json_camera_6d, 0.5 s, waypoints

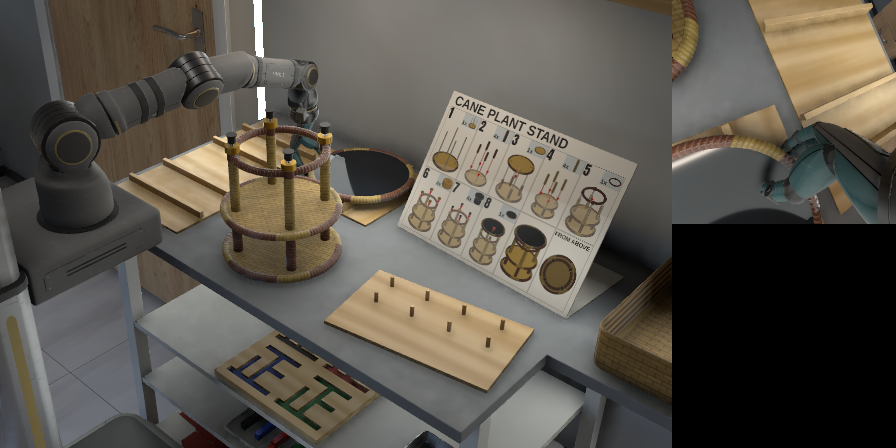R -40 -128 2017, 62 77 18, -69 41 59, 35, tips 12 15 105, 18 63 105, 3 63 105. Base. Camera 1005, 1 -84 -53
{"arm": {"position": [-0.040, -0.128, 2.017], "rotation": [-0.378, 0.491, -0.785, -0.692, 0.414, 0.592], "gripper": 0.035, "thumb": [0.012, 0.015, 0.105], "index": [0.018, 0.063, 0.105], "middle": [0.003, 0.063, 0.105]}, "base": [0.000, 0.000, 0.000]}

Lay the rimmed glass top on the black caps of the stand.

{"arm": {"position": [-0.036, -0.134, 2.012], "rotation": [-0.380, 0.487, -0.786, -0.516, 0.594, 0.617], "gripper": 0.035, "thumb": [0.012, 0.015, 0.105], "index": [0.018, 0.063, 0.105], "middle": [0.003, 0.064, 0.106]}, "base": [0.000, 0.000, 0.000]}
